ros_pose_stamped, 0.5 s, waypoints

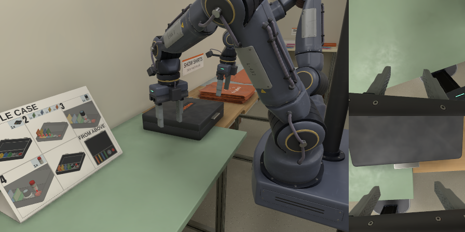R 395 -236 190, 12 0 -99, 3 -100 0, 100. L 417 188 202, 1 0 -100, -46 -89 0, 58. Base. Camera 26 827 514, 47 -80 -37, -87 -49 -4
right_pose: {position: {x: 0.3948, y: -0.2356, z: 0.1903}, orientation: {x: -0.998, y: -0.013, z: -0.062, w: 0.002}}
right_gripper: {position: 0.0997}
left_pose: {position: {x: 0.4168, y: 0.1880, z: 0.2017}, orientation: {x: -0.971, y: 0.237, z: -0.005, w: 0.001}}
left_gripper: {position: 0.0582}
base: {forward: 0.0000, left: 0.0000, turn_left: 0.000}

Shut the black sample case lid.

right_pose: {position: {x: 0.3938, y: -0.2354, z: 0.1947}, orientation: {x: -0.998, y: -0.012, z: -0.061, w: 0.002}}
left_pose: {position: {x: 0.4169, y: 0.1878, z: 0.2016}, orientation: {x: -0.971, y: 0.237, z: -0.005, w: 0.001}}
base: {forward: 0.0000, left: 0.0001, turn_left: 0.000}
